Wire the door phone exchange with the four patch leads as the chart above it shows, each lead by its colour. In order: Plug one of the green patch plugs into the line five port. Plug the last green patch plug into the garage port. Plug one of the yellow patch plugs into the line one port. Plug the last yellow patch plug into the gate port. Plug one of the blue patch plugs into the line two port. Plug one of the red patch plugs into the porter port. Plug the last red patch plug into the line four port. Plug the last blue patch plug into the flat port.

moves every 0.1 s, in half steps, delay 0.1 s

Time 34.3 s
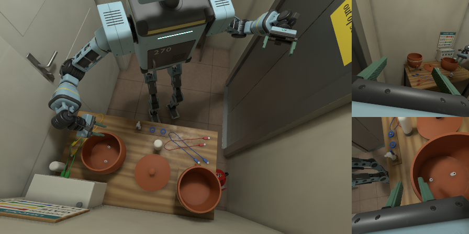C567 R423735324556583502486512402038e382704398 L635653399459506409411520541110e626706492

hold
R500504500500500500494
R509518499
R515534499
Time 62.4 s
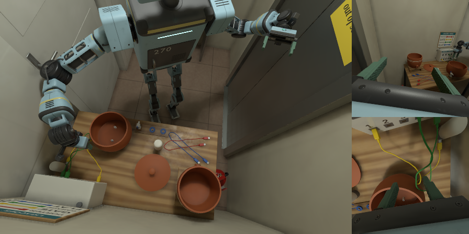C567 R402729303500600500401500515074e379678377 L635653399459506409411520541110e626706493

R500498506502500501500
hold
hold
hold
Re506520500
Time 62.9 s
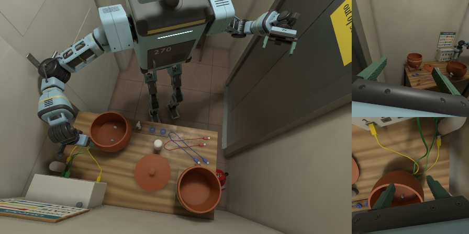C567 R402729304500600500401500515076e378677377 L635654399459506409411519541110e626706493

Re513538501
R498500499e516546502
Re519546501
Re522546500
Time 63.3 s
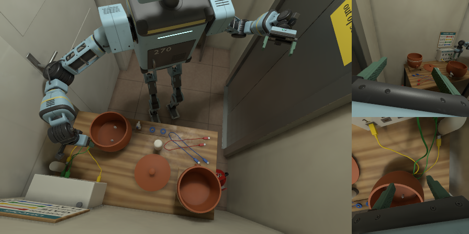C567 R402729304500600500401500515076e382686377 L635654399459506409411519541110e626706493

Re527548498
R498500499e527544498
Re518528498
hold
